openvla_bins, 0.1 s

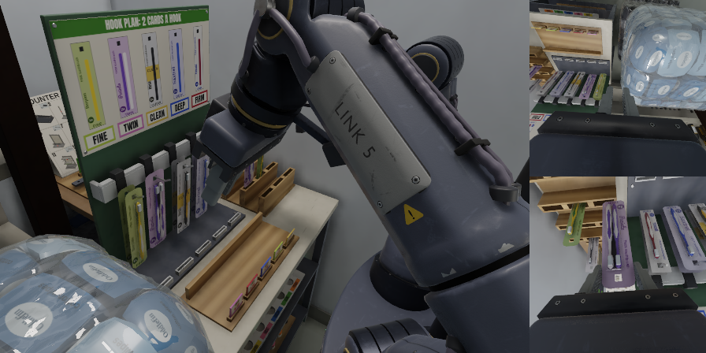R -37 -141 995, -61 43 66, -50 44 -75, 57. L -58 15 407, -42 64 65, -50 43 -75, 17. Base. Camera 721, 8 -84 -54

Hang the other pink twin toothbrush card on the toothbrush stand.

122 137 114 128 128 128 117 128 128 128 128 128 128 39 128 128 128
